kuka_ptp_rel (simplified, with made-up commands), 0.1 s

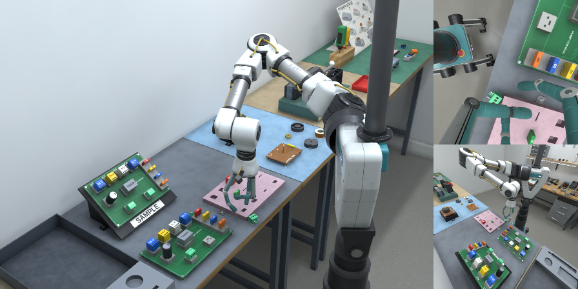R joints 116 50 -123 133 -91 70 -59, 333 -157 85, 2 -2 -100, 74 -67 3, 51, tips 0 37 174, 25 15 199, -25 14 200. Torso joints 328. Base. Camera 267 1154 1118, 10 -85 -52, -99 -10 -2

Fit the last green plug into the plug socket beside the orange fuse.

PTP_REL {A1 -2.41, A2 3.92, A3 0.47, A4 -1.20, A5 1.84, A6 -0.28, A7 -3.63}
GRIP(51.0)
